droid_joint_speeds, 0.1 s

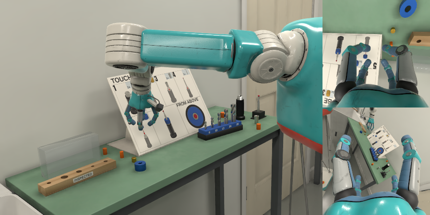R joints 16 38 20 117 -65 86 -122, 378 -258 310, 16 97 -17, 97 -19 -14, 126, tips 0 -73 123, 72 0 123, 0 72 123, -72 0 123. L joints 27 98 -41 109 85 -54 8, 423 513 132, 35 0 -94, -89 30 -33, 40, tips 0 27 123, 26 0 123, 0 -27 123, -26 0 123. Torso joints 514. Base. Camera -744 698 493, 94 -21 -26, -23 -97 -6

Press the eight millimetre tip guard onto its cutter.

[0.00, 0.00, 0.00, 0.00, 0.00, 0.00, 0.00, 0.00, 0.000, 0.000, 0.000, 0.000, 0.000, 0.000, 0.000, 0.000, 0.000, 0.000, 0.000, 0.000, -0.23, -0.19, -0.08, -0.76, 0.37, 0.35, -0.71, 0.68, 0.000, 0.000, 0.000, 0.000, 0.000, 0.000, 0.000, 0.000, 0.000, 0.000, 0.000, 0.000, 0.000, 0.000, 0.000, 0.00]
